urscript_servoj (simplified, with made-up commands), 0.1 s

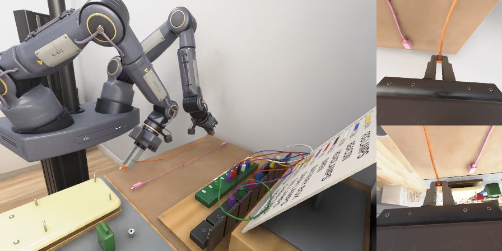R joints -28 72 14 93 -48 82 4, 342 -46 48, -18 -66 -73, 97 -26 0, 11. L joints -1 51 -14 111 -94 49 -24, 450 384 48, 14 67 -73, -98 20 0, 11. Torso joints 505. Base. Camera 760 -419 382, -45 83 -34, 86 50 7
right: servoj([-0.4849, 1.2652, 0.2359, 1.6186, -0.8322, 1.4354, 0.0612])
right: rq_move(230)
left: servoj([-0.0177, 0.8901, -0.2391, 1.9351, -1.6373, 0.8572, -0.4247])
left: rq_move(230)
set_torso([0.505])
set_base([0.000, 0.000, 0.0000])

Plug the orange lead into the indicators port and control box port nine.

right: servoj([-0.4461, 1.1164, 0.2731, 1.6459, -0.7833, 1.4460, 0.0218])
right: rq_move(255)
left: servoj([-0.0322, 0.7574, -0.1616, 1.8831, -1.3449, 0.9152, -0.6652])
left: rq_move(255)
